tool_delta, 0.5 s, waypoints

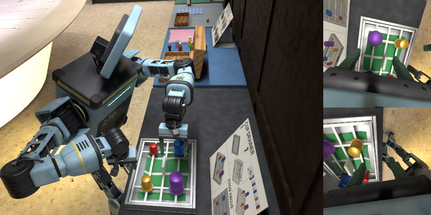R -207 829 710, -2 97 26, -100 0 -5, 61. L -8 788 740, -4 97 -26, -99 0 16, 83. Base. Camera 999, -4 60 80, 100 7 0

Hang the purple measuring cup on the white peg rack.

done
